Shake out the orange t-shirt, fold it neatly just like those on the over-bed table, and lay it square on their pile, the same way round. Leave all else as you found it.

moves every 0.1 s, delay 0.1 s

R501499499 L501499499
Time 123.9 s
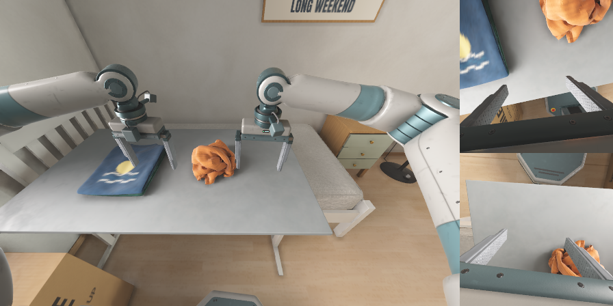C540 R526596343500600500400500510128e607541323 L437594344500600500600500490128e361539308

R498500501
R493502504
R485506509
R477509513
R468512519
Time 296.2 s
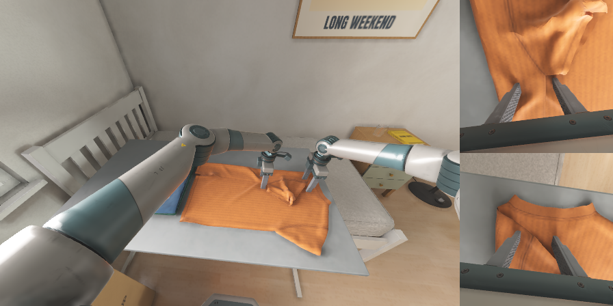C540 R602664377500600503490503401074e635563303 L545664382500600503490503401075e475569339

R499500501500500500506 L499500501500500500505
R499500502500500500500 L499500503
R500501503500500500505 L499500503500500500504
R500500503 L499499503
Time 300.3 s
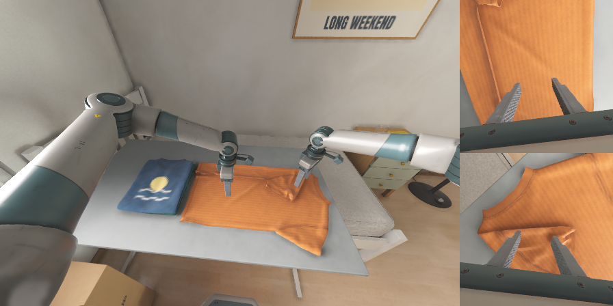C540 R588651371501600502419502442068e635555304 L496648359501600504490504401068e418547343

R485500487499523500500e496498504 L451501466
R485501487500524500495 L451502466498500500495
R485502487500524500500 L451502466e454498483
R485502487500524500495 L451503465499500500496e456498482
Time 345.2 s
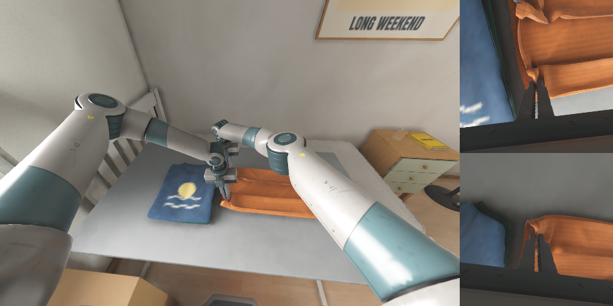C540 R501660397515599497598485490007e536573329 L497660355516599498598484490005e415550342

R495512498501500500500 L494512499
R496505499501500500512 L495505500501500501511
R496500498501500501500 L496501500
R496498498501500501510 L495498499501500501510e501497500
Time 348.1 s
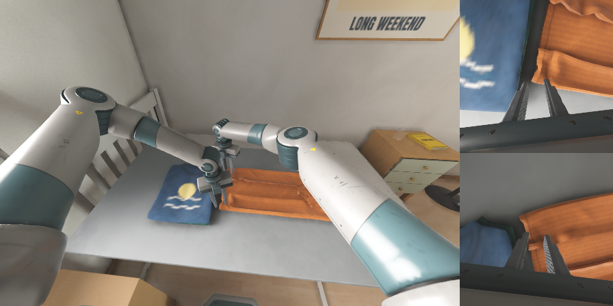C540 R500656394510599498590490457033e548566333 L491655344511599499596490524033e412543342

L505499482 B513505500
L506499480 B514505500
L506499480 B514506500
L505499481 B513505501
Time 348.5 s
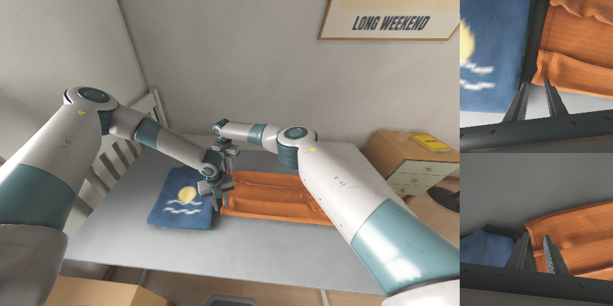C540 R500656394510599498590490457033e548566333 L493655338511599499596490524033e414543342

L505499483 B511505501
L504499485 B509503500
L504499489 B506502499
hold
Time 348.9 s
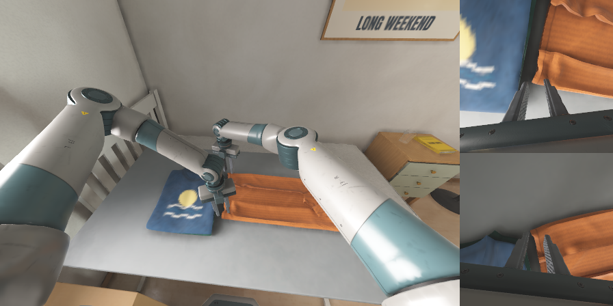C540 R500656394510599498590490457033e548566332 L494655333511599499596490524033e416544342

hold
hold
hold
hold
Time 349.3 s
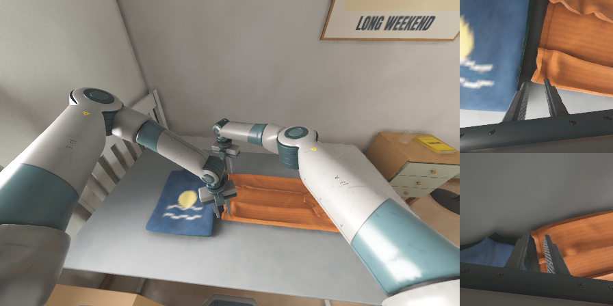C540 R500655394510599498590490457033e548566333 L494655332511599499596490524033e415544342

R500504498498500499500 L501504500502500499500
R500509497497500498500 L501509501503499498500
R499516496496501498500 L500517500504499497500
R499522496497501498500 L500523500504499498500
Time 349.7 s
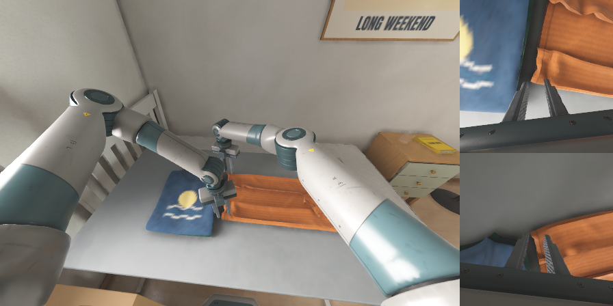C540 R500657394511599496589488457033e544569331 L494657333512599501596488524033e415546342

R501522497 L500523500
R501519497 L501519500502500499500
R502511498 L501512500
L501506499
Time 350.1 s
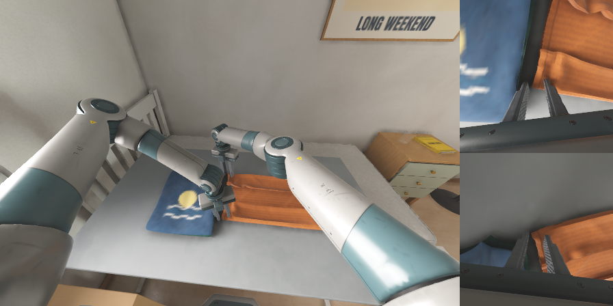C540 R500664393512599494589486456033e539574330 L494664333513599503596486525033e415552342

R501501498
R501500498500500500497
hold
R501499498
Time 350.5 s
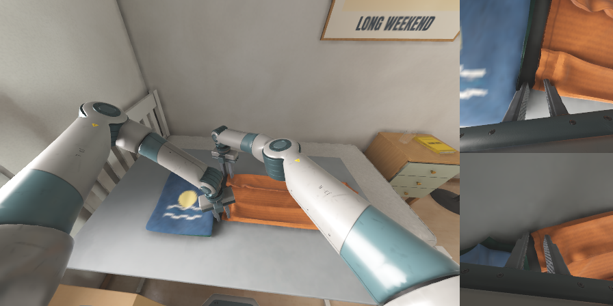C540 R500665393513599494589486456030e538575330 L494665333514599504596486524033e414553342

hold
hold
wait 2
R501499498500500500503
R501500498 L501500499500500499500
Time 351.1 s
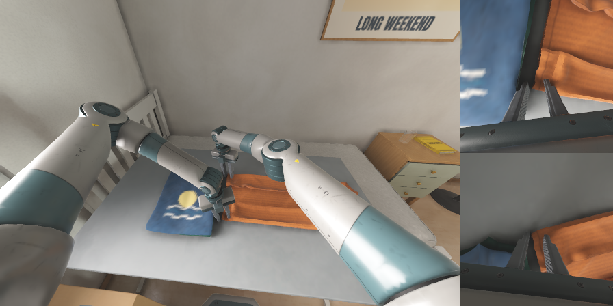C540 R500665393513599494589486456033e538575329 L494665333514599504596486525033e414553342

R502501498500500499500 L501501499
R502502498 L501501499500500498500
R503503498500500498494 L502501499501500498494
R504502497
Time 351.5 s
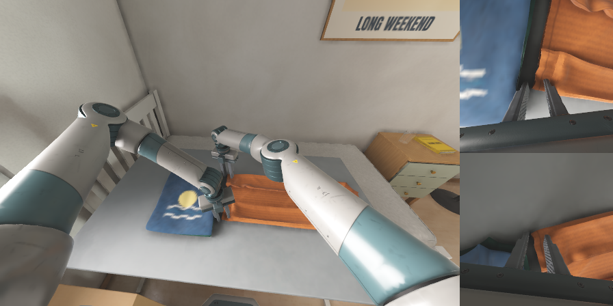C540 R500665393513599494589485456032e537575329 L494665333515599504596485524033e413554342

R504502497499500498496 L504502500501500498489
R505502496 L504501500500500498500
R505501496499500498494 L505501501500500498495
R506501496 L506501501500500497500
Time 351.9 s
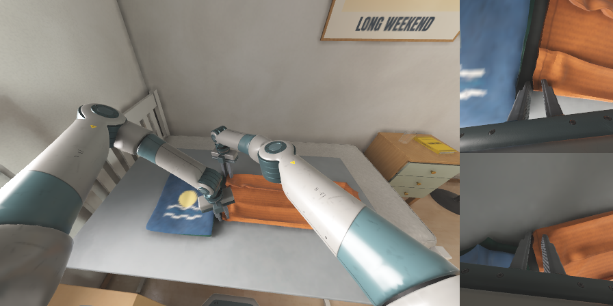C540 R501665393515599493589484456018e536576329 L495665333517598504595483524018e413554342

R506501496499500498495 L505500501501499498495
R506502496 L506500501501499497500
R506501496499500499496 L505499500501500498496
R506501496500500499500 L504500500
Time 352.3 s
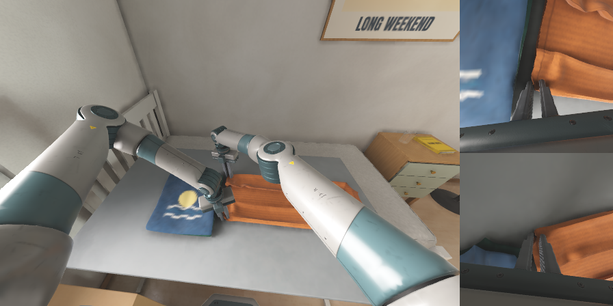C540 R502665393517598492588482457011e535576329 L496665334519598505595480525010e412555342

R505501496500500499497 L504501499500500499497
hold
R503502497 L503501499
hold
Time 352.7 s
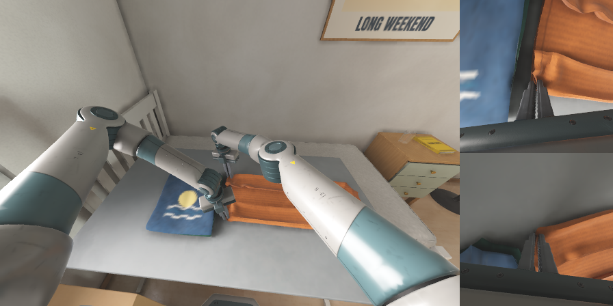C540 R503665392518598492588480457007e536576329 L497665334520598505595479525005e412556342

hold
L501501499
hold
hold
hold
L501502499
hold
hold
L500501499
hold
hold
L501502499
hold
L501501499
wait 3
L501502499
hold
hold
L500501499
hold
hold
L501502499
hold
hold
L500501499
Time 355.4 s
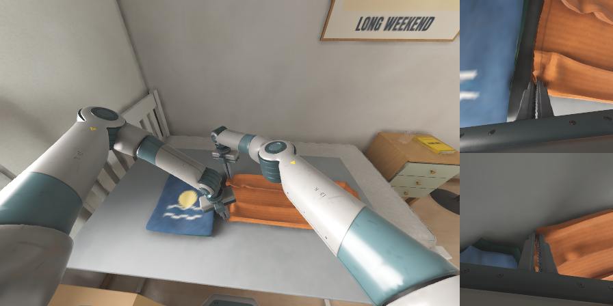C540 R503665392518598492588480457007e536576329 L498665334520598505594479525005e412556342

hold
hold
L501502499
hold
hold
hold
L500501499
hold
hold
L501502499
hold
hold
hold
L500501499
hold
L500502499
hold
hold
hold
L501501499
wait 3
L500502499
hold
hold
R504498498501500501500 L501498499500501502500
R506493498501499503500 L503493498500502503500
R509486498501498504500 L506486498499502505500
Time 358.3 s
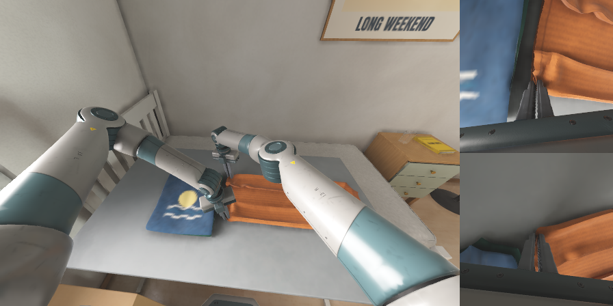C540 R503665392517598492588481457007e539575330 L498665334520598505595479525005e413555342

R512479498502497505500 L509479497499503506495
R514474497502497505500 L512474496499503506500
R515473497502497505495 L514473496499504506500
R517473498501497504500 L516474496499504505500e525476504
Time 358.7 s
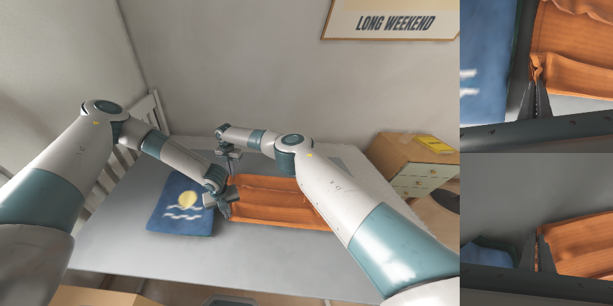C540 R507658392513599495590486459006e552568332 L500658333514599504597486521003e419549343

R518476498500497504500 L517477496499504504500
R517480498500497503500 L516480496500503503500
R514485497 L514485496
R509490498500498501500 L510490497500501501500
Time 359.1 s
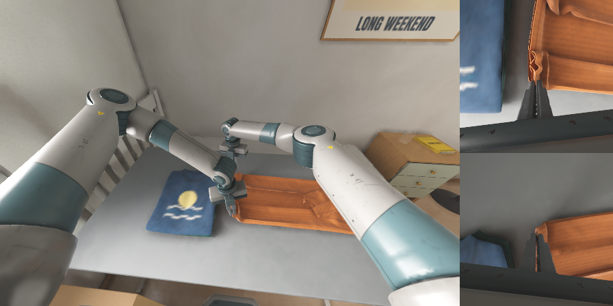C540 R512652391509599496592490462004e562564333 L505652332510599503598490518003e426543344

hold
hold
hold
hold
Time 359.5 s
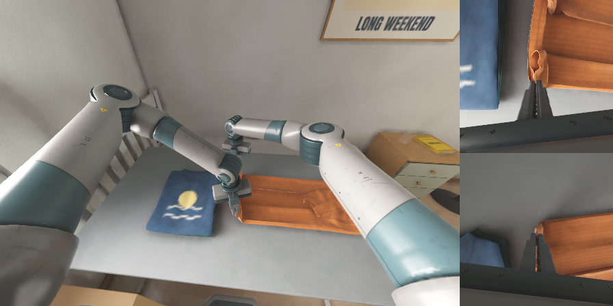C540 R513651391509599495592490463004e563563333 L507651332510599502598490518003e427542344

hold
hold
R500499499
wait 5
R504496499 L504496499500501500500
R508492498501499501500 L508492498
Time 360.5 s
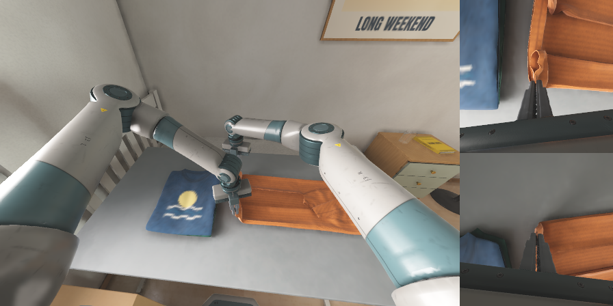C540 R513651391509599495592490463004e563563333 L507651332510599502598490517003e427542344

R514486498501498501500 L514486498499502501500
R520480497501498501500e522487500 L519481497499503501500
R526474497501497501500e529481498 L526475496498504502500
R530469497502496502500e535477498 L530470495498504502500
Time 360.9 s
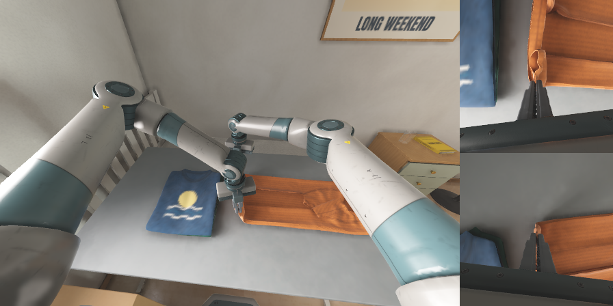C540 R518646391508600497593491465004e570559333 L512646332509600501598491515003e432539344

R533466496502495502500 L533466495499505502500
R535464496502495502500 L533465495499505502500e532479497
R534463495502495502500 L534464495500505502500
R533463495502495502500 L533464495500505502500
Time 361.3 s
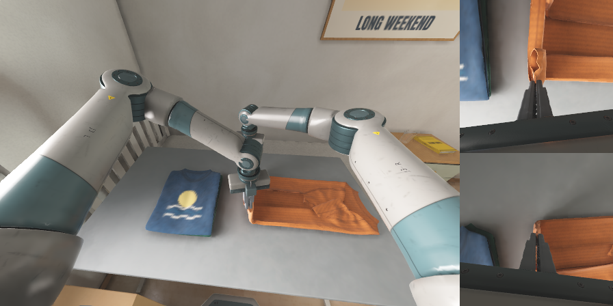C540 R528635390506600500595494470004e583551331 L522635330506600499599494510003e441532343

R533463496502495502500 L533463495500505502500
R532463496502495502500 L532463496500505503500
R533464496502494502500 L533464496501505503500
R533465495503494503500 L533465496501505503500
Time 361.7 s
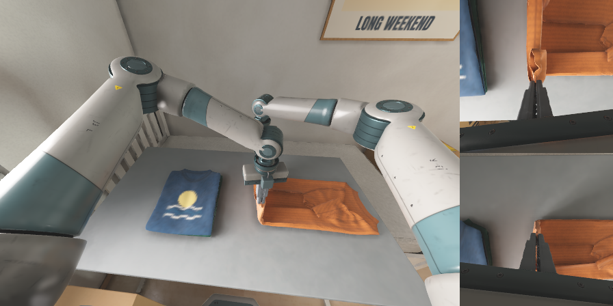C540 R539623389503600503597497476004e595545327 L533623329503600500600497504003e451526341

R532469495503495503500 L531469495501505503500
R528473496503496502500e528486486 L527473496500505502500
R522480497502497501500 L522480496500504502500
R516484498502497501500 L516485497
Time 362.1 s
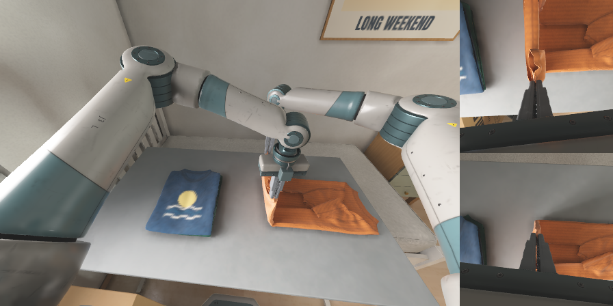C540 R547616388501600506598501480004e605540323 L541615329500600500600500500003e460522339

R509490498
L504494499
hold
hold
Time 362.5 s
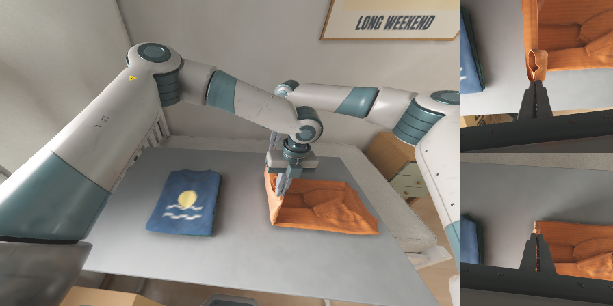C540 R550613388500600507598502482004e608539321 L544613328500600500600500498003e463521338

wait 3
R498499499 L498500499
Le500498500
hold
R498498500 L498499499
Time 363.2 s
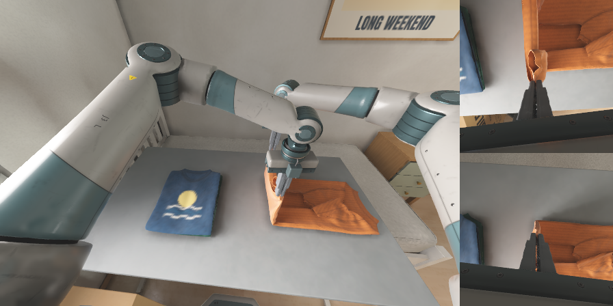C540 R550614388500600507598501481004e608539321 L543613328500600500600500499003e463521338

hold
hold
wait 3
B500497500
B500487500
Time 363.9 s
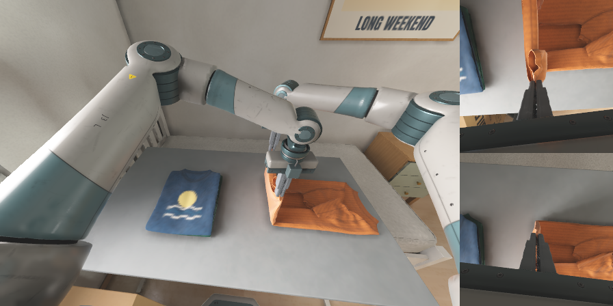C540 R550614388500600507598501481004e608539321 L543614328500600500600500499003e463521338

B500473500
B500460500
B500449499
B499440499
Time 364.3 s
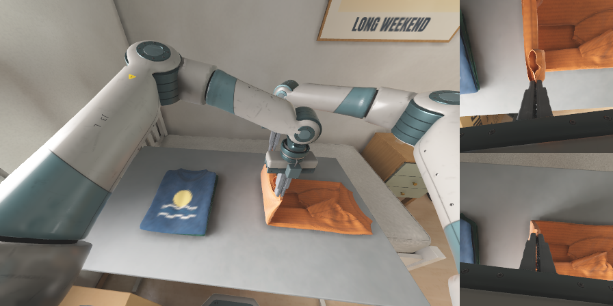C540 R550613388500600507598501481004e612539321 L544613328501600500600499499003e467521337

B499435500
B500435500
B500439500
B500445499
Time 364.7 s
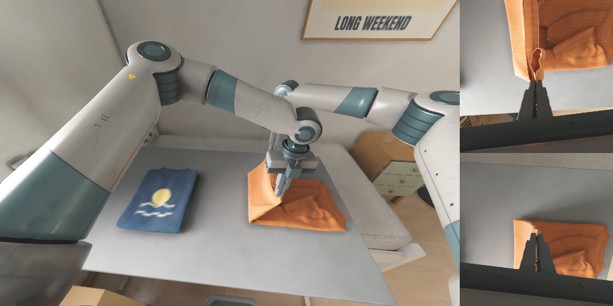C540 R549613388500600507598502481004e610539321 L543613328500600500600500499003e465521338

B499455499
B500467500
B500481500
hold
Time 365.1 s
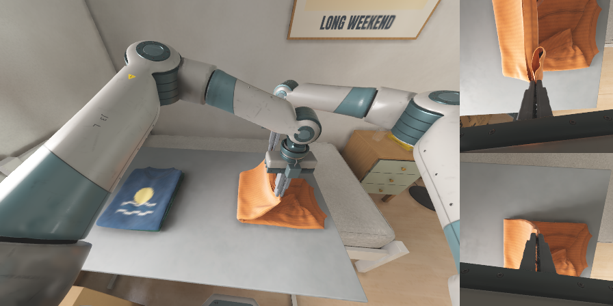C540 R549614388499600507598502481004e606539322 L542614328499600500600501499003e461520338

hold
R498499499
hold
hold
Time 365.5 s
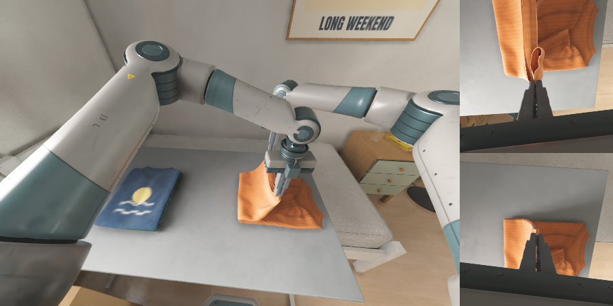C540 R549613388500600507598501482004e608539321 L543613328500600500600500499003e463521338

hold
hold
hold
L498499499
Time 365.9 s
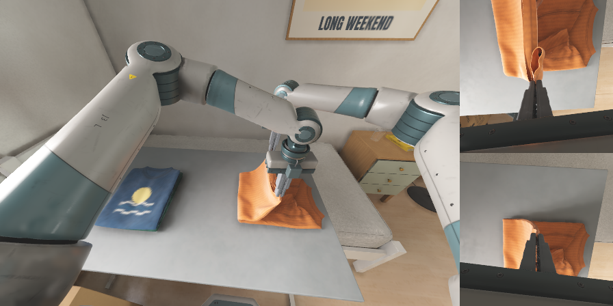C540 R550614388500600507598502481004e608539321 L543614328500600500600500499003e463521338

hold
R501500499 L501500499
R505503498501499501500 L504503498500501501500
R509507498501497502500 L509508498500503502500
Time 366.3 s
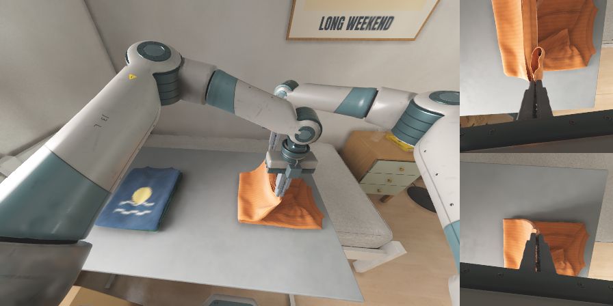C540 R550614388500600507598502482004e608539321 L544614328500600500600500498003e463521338

R516513498502495503500 L516514497500505504500
R522518498503493504500 L523519497501507505500
R526522497503492504500 L527522497501508506500
R526523497503491505500 L527523497501508506500
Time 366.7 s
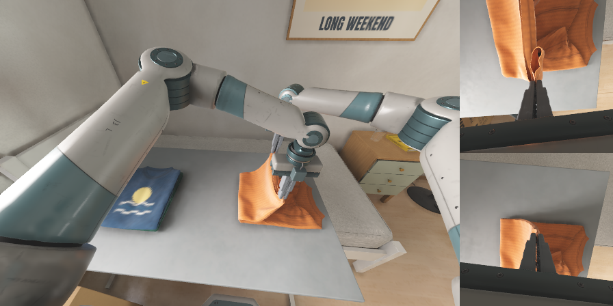C540 R555618388496600509599505487004e615543318 L549618328496600500600504493003e473525336

R522519497503493504500 L523519497501507505500
R516515498502494503500 L517515498501505503500
R509508498 L510509498
hold
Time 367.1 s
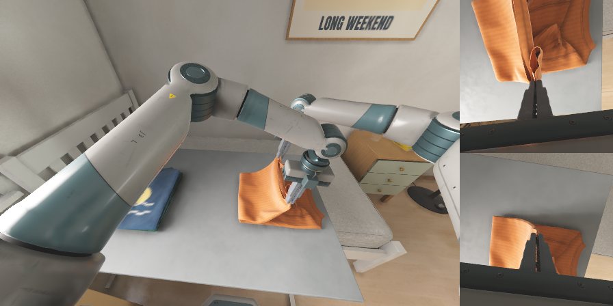C540 R561624387491599511599509495004e621548314 L555624327490599501599510486003e482530334

L501501499500501500500
hold
hold
hold
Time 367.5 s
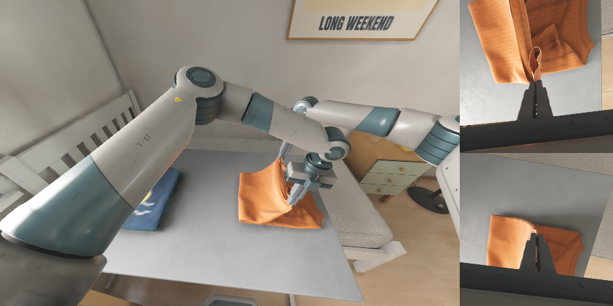C540 R562625387491599511599510496004e622548314 L557625327490599501598510485003e483531334

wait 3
R498499500 L498499499
R497499500 L497499499 B500499500
R496499500 L496499500 B499497500
R495499500 L495499501 B499496500
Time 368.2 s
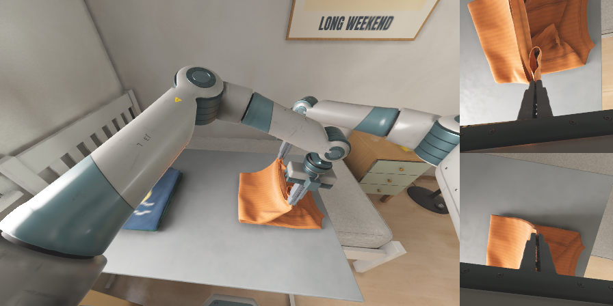C540 R562625387491599511599510495004e622548314 L556625327490599501598510485003e483531334

R494498501 L494499501 B499495500
R492498502 L492499501 B499494499
R490499503 L490499502 B498492500
R489499502e491500506 L489499502 B498492500
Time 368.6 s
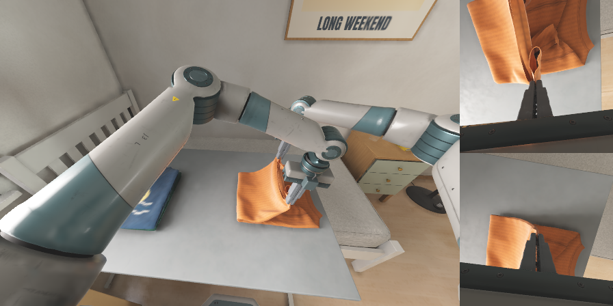C540 R560625388491599511599510495004e620548315 L554625328490599501598510485003e481531335

R488499502e489499507 L488499503 B497491500
R486498503e488498508 L486499504e490497503 B497490499
R485499504 L484499504 B497488500
R484498505 L484498504 B497487500
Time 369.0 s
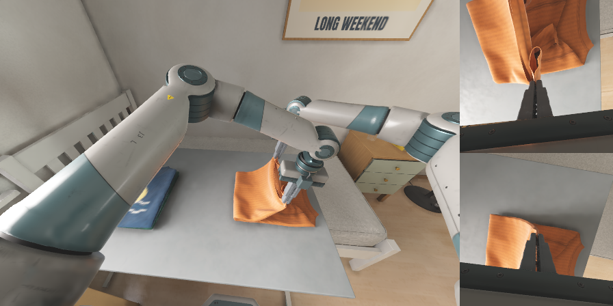C540 R556625390491599511599510496004e617547317 L550625330490599501598510485003e477529336

R483499506 L483498505 B497487500
R481499505 L482499506 B497486500
R480498506 L480499506 B496485500
R480499506 L480499506 B496485500
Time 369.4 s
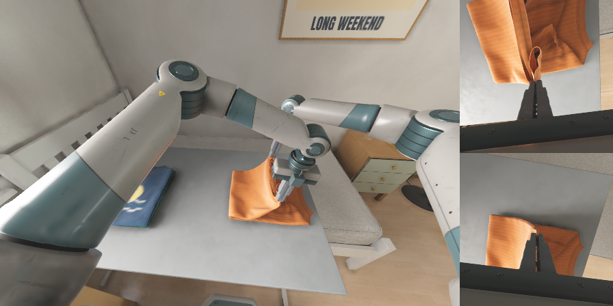C540 R550625391491599511599510495004e612548320 L545625332490600501598510485003e472529338

R480499506 L479499506 B496485499
R479498506 L478498506 B496484499
R478499507 L477499507 B495483500
R478499506 L478499506 B496483500
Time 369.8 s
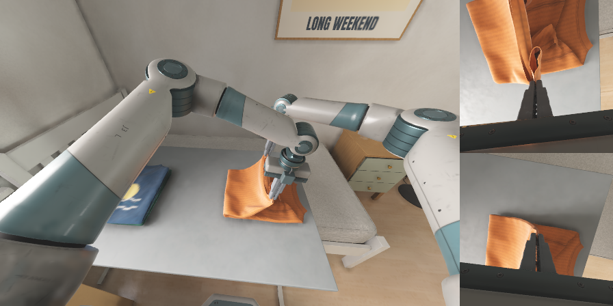C540 R545625394491599511599510495004e607548322 L539625334490600501598510485003e467528339

R477499506 L477499506 B496482500
R477499507e478500509 L477499507 B496482500
R476499507 L477499508 B495482500
R477498507501500500500 L477499507 B495483499
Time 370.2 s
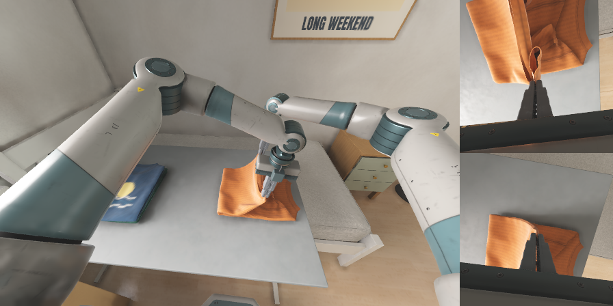C540 R537626396491599511599510495004e600548326 L532625336490600501598510485003e459528341

R476498507 L476499507e480497502 B495483499
R477499507 L477499506e480498502 B496483500
R477499507 L477499507 B496483500
R479499507 L478499507 B496483500
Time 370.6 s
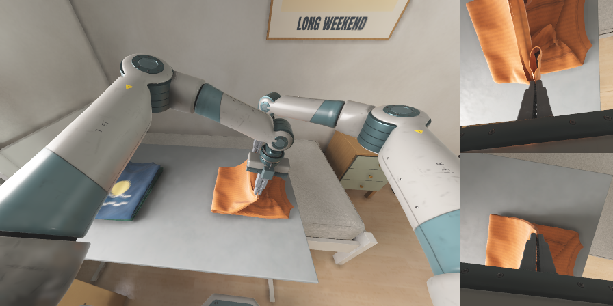C540 R531625399491599512599510496004e595549328 L526625339490600501598510485003e454526341

R479499506 L478499507 B496484499
R480499506 L479499505 B496484500
R480499505 L480499505 B496485500
R480499506 L481499505 B496486500
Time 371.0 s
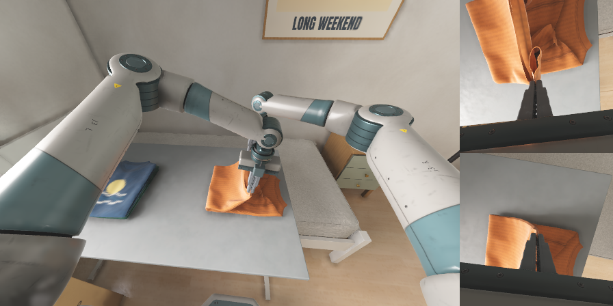C540 R525625401491599511599510496004e588549330 L519625341490600501598510485003e447526342

R481498505 L482499506 B497487499
R482499505 L482499505 B497487500
R484499504 L484499505 B497488500
R486499504e481502504 L485499504 B497489500
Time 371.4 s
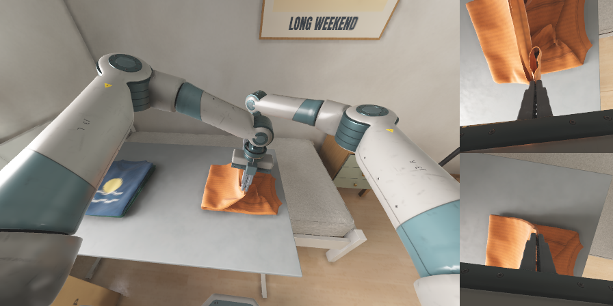C540 R520625403491599511599510495004e582550331 L514625343490599501598510485003e442526342

R486498503e481501504 L487499503 B498490499
R488498504e481500504 L488499503 B498491500
R489499503 L489499503 B498492500
R490499502 L490499502 B498493500
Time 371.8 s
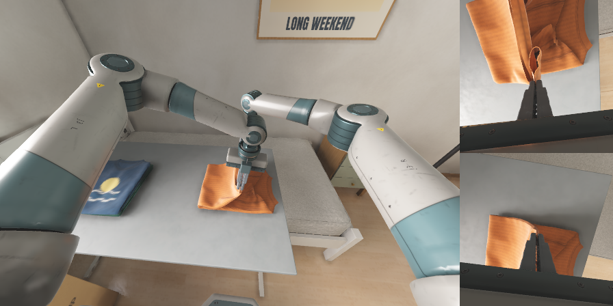C540 R516625404491599512599510496004e578550332 L510625344490599501598510485003e438526342

R492498501 L492499501 B498494500
R494499501 L494499501 B499496500
R495499500 L495499501 B499497500
hold
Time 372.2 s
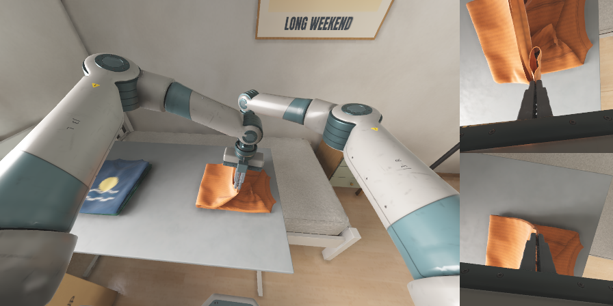C540 R514625405491599512599510496004e575550333 L508625345490599501598510485003e436526342

hold
L499499499
hold
hold
hold
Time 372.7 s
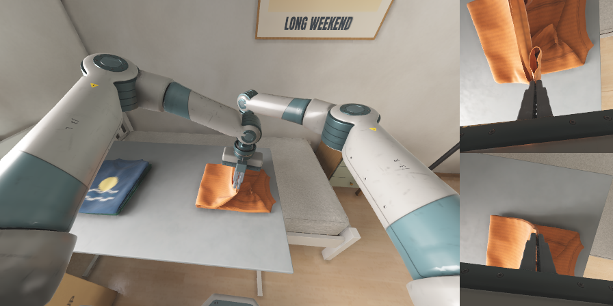C540 R513625405491599512599510496004e575550333 L508625345490599501598510485003e436526341

hold
R504503498500499501500 L504503498500501501500
R508507498500498502500 L509507498500502503500
R515514498500496504500 L516514497500503505500
R520519498500495506500 L521519497500504506500
R524523497499494507500 L525523497500504507500
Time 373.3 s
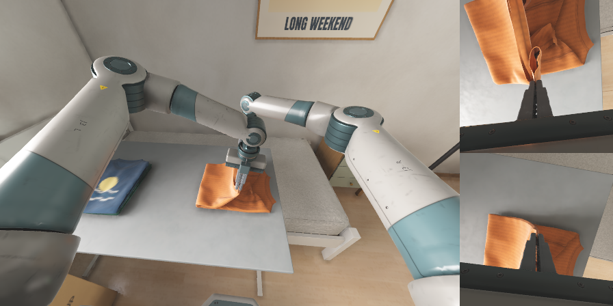C540 R517629405488599511599513499004e580553332 L511629345486599501598514483003e443529342

R525524497499494508500 L526525497500505507500
R525525496499494507500 L525525496500504507500
R525525496499495507500 L525526496500504507500
R524525497499495506500 L525526496500504506500
